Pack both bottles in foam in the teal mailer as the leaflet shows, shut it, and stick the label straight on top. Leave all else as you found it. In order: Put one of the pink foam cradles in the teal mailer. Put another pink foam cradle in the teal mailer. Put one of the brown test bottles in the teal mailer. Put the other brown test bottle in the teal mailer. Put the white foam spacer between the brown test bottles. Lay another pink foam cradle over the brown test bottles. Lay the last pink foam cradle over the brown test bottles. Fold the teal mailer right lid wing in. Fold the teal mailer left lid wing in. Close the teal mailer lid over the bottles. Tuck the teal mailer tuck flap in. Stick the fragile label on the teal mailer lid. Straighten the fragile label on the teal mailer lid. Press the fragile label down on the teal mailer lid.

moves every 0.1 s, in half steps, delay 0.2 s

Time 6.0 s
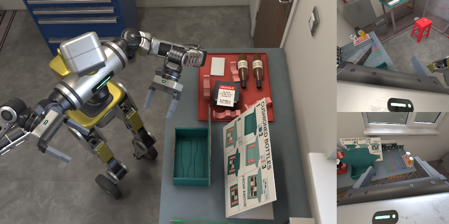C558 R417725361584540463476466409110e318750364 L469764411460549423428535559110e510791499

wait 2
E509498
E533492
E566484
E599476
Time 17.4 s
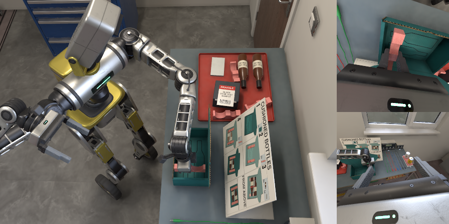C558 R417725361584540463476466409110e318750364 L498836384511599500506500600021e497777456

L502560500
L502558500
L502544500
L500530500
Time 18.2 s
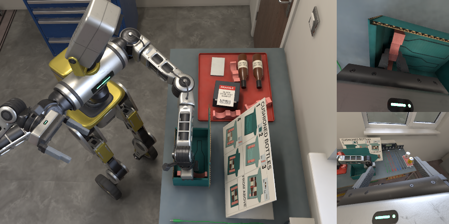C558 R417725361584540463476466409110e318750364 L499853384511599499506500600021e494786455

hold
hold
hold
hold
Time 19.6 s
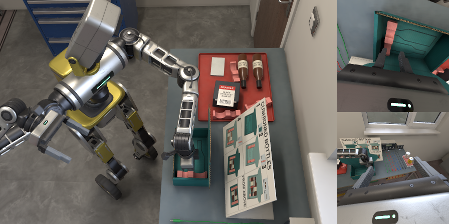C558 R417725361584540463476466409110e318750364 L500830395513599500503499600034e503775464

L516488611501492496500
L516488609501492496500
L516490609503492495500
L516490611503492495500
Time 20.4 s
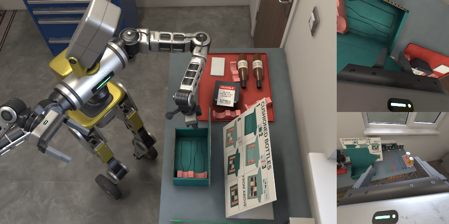C558 R417725361584540463476466409110e318750364 L507824442521598503491499600034e514773507

L537492602503492495500
L561496584501490496500
L584500565501490494508
L599504542503492493500
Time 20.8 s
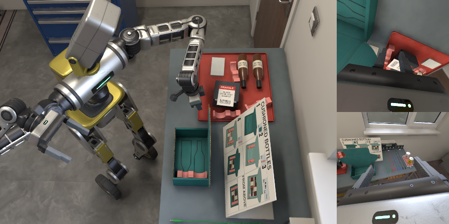C558 R416725361584540463476466409110e318750364 L517823461524597505485498599035e509771529

L606508523503492493505
L611508512501492494500
L612508508499492494503
L612508506499492494500
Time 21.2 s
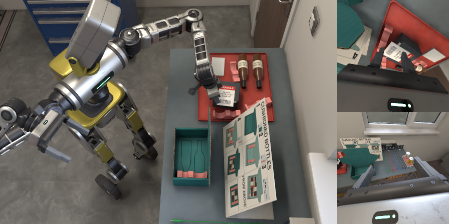C558 R417725361584540463476466409110e318750364 L540824466527596508479498598050e508771533

L610510506501494492500
L608518505501494492500
L606530505499492492500e514502458
L600546506499492494500e512510454
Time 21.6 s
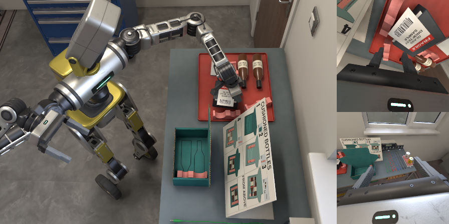C558 R417725361584540463476466409110e318750364 L563828468531595510473499596050e510772527

L589552503499494492500
L553538501501496494500
hold
L502500498
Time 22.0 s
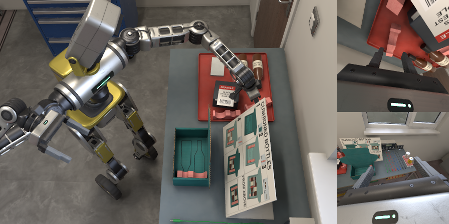C558 R417725361584540463476466409110e318750364 L578836470534594511469499595050e512775517

hold
L502506500
L508526503
L517548506
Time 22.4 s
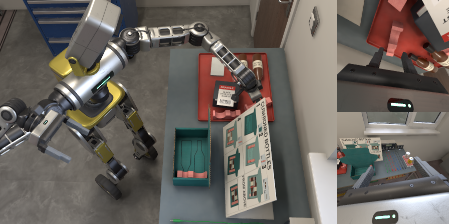C558 R417725361584540463476466409110e318750364 L578836469534593511469500595050e512775517

L519556505
L519550505
L513538504
L508528503
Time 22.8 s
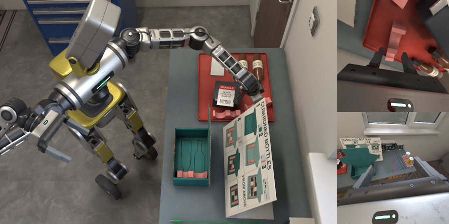C558 R417725361584540463476466409110e318750364 L582847471534593511469500595050e512779513

L506516501
L502506502500500500469
L502502500
L502502500
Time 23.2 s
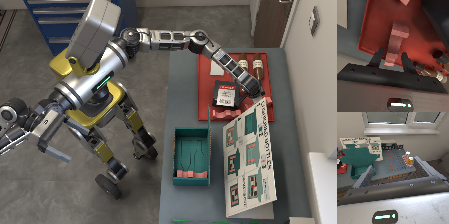C558 R417725361584540463476466409110e318750364 L583851471534593511469500595032e512781511

hold
hold
hold
L493478495
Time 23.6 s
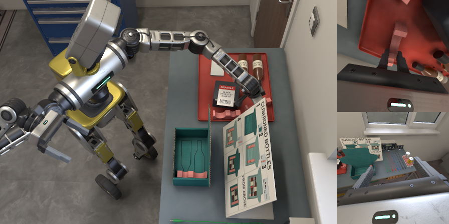C558 R416725361584540463476466409110e318750364 L583851471534593511469500595021e512781511

L484450488
L482432484
L482432484
L476430485
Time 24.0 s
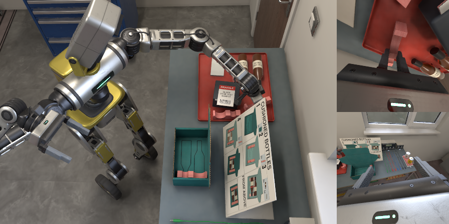C558 R417725361584540463476466409110e318750364 L581842469535593511469500595021e512777514

L465430485500502500500
L444432490500506500500
L424440495500508502500
L409458499500508502500
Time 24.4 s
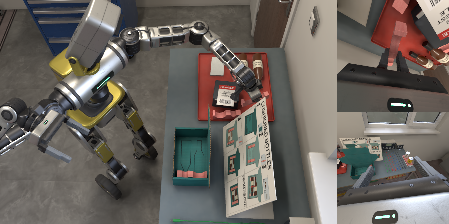C558 R417725361584540463476466409110e318750364 L571826466535593510472500596021e512772519

L399476498500508502500
L395490499500508502500
L393496497500510502500
L393498497500510502500
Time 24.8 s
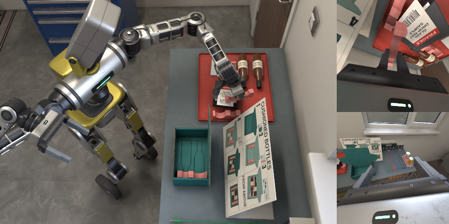C558 R417725361584540463476466409110e318750364 L552821466535593508477500597021e509770529

L393498497500508502500
L391500500500508502500
L391500498500508502500
L392500495500510502500
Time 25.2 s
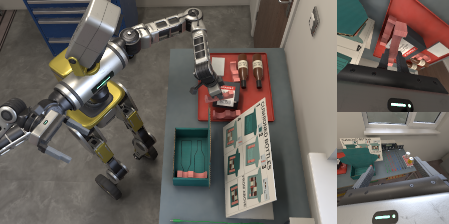C558 R417725361584540463476466409110e318750364 L529820465536593506484500599021e507770534

L393502489500510502500e509500480
L401506470500510502500e521502449
L415512445500512502500
L444518421500512502500
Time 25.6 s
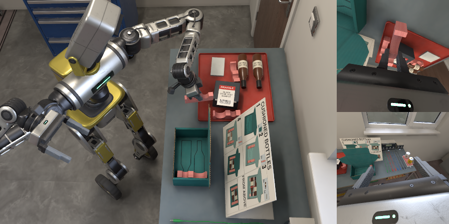C558 R417725361584540463476466409110e318750364 L507820462536593503491500600021e509770529

L470522403500510502500
L491522396500510500500
L501522395500510500500
L507524394500510500500
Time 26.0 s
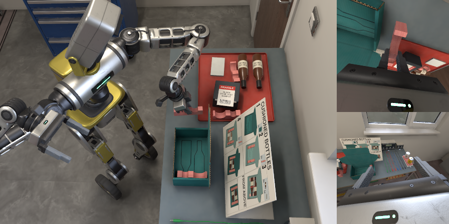C558 R417725361584540463476466409110e318750364 L499824443536593501499500600021e514774507

L508522400500510500500
L505514437
L501504478
hold
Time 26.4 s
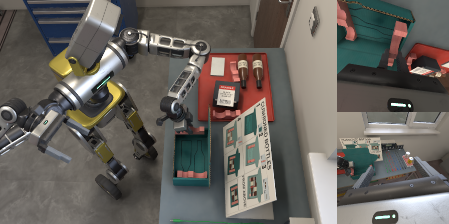C558 R417725361584540463476466409110e318750364 L500828424536593499505499600021e512776490

hold
L502500500498500500500
hold
L506510499
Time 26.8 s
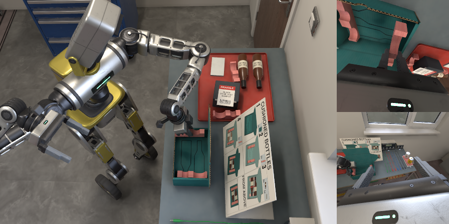C558 R417725361584540463476466409110e318750364 L501828424536593499505500600021e512776490

L514528498
L516546500
L510556501
L506558499
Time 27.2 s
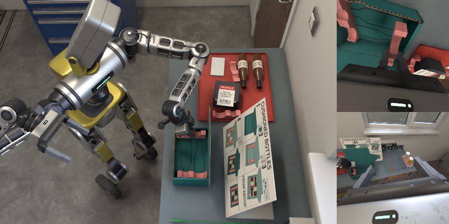C558 R417725361584540463476466409110e318750364 L503834424536593498505500600021e512778491

L502560500
L502552500
L500538500
L500526500
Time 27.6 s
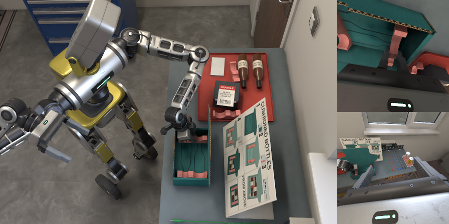C558 R417725361584540463476466409110e318750364 L504846424536593498505500600021e511784491

L500522500
L500516500
hold
L500502500500500500513
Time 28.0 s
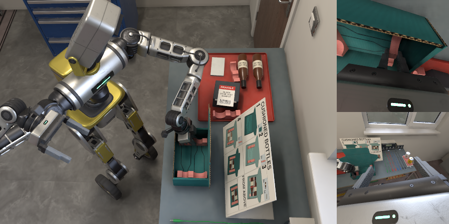C558 R417725361584540463476466409110e318750364 L504851424536593498505500600021e510786491

L500500500
hold
hold
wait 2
L500470500
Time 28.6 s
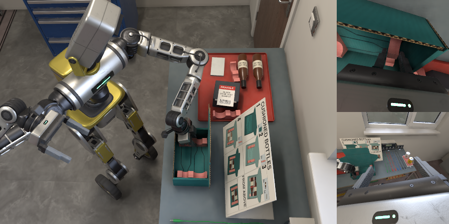C558 R417725361584540463476466409110e318750364 L504851424536593498505500600034e510786490

L500442500
L500428500
L501430504
L503432522499492504500
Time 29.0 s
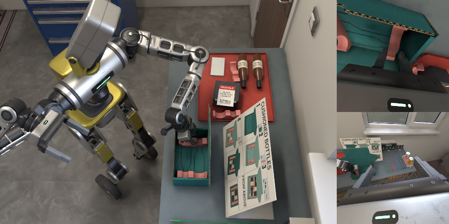C558 R417725361584540463476466409110e318750364 L504841424536593498505500600034e511782491

L507438548497484507500
L513456575495476509500
L515472593495468509500
L517480603495464511500
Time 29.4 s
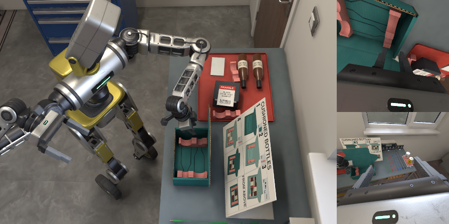C558 R417725361584540463476466409110e318750364 L506827435531595500492503600034e513776501

L517480603495464511500
L522484600495466511500
L532490594495466511500
L541498589495464511500
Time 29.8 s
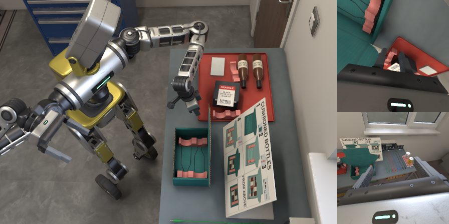C558 R417725361584540463476466409110e318750364 L509824455525597503469505595034e511773524

L550504584497464510517
L560510580499464510500
L567514575499464508528
L571516573499464508500
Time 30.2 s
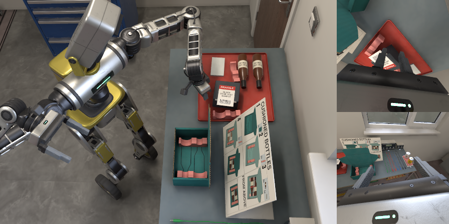C558 R417725361584540463476466409110e318750364 L521825475515599506442504581062e503770542

L573518572499464508500
L573518572501464508500
L573518572501464508500
L575518572503464508500
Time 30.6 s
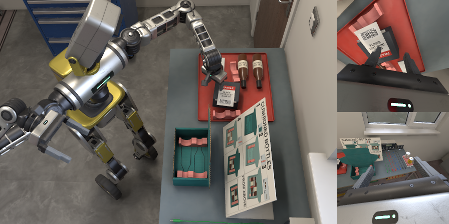C558 R417725361584540463476466409110e318750364 L535828489507599508424500565062e498769548

L573520572503464508500
L573518570505464505500
L575518570505464505500
L575518570505464507500e523504466
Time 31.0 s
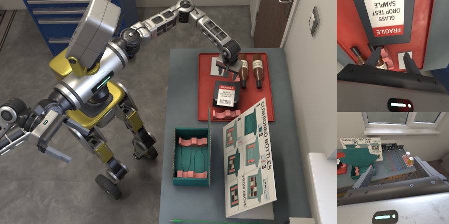C558 R417725361584540463476466409110e318750364 L550832504499599511410494543062e499770547

L573518570505466507500
L565514561507470503500
L558514554507472503500
L549510544505478503500
